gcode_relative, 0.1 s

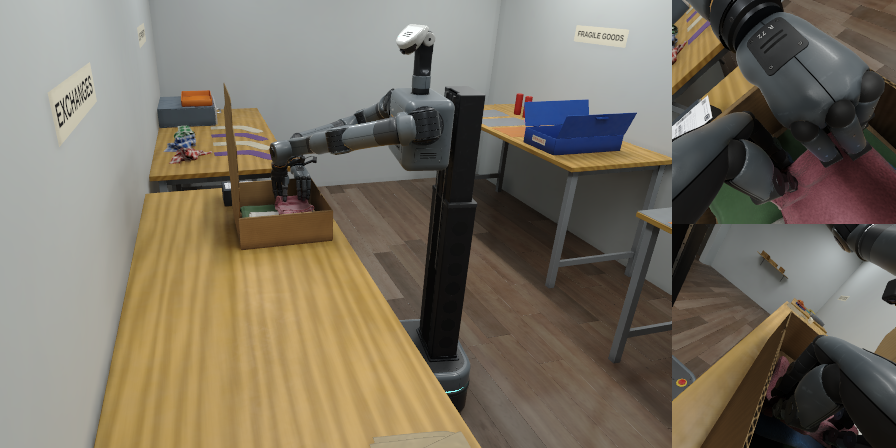R 446 -224 80, -5 31 -95, -15 94 32, 2, tips 13 32 124, 24 48 124, 6 51 127, -13 50 122. L 537 -212 79, -6 31 -95, -16 94 31, 1, tips 16 -33 124, 24 -51 125, 6 -52 126, -13 -47 121. Base. Camera 540 1792 860, -10 -91 -41, -99 10 1

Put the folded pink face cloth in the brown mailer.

T1 G91 G1 X0.0 Y-0.7 Z-1.0 A0.0 B0.0 C0.0 S0.0
T1 M100 (thumb) -0.8 -5.6 4.0
T1 M100 (index) 0.4 5.2 3.1
T1 M100 (middle) 0.0 4.3 1.4
T1 M100 (ring) 0.3 3.1 0.6
T2 G91 G1 X0.2 Y-0.9 Z-0.8 A0.0 B0.0 C0.0 S0.0
T2 M100 (thumb) -0.6 4.8 3.3
T2 M100 (index) 0.4 -4.8 2.3
T2 M100 (middle) 0.0 -3.4 1.3
T2 M100 (ring) 0.0 -2.6 0.5
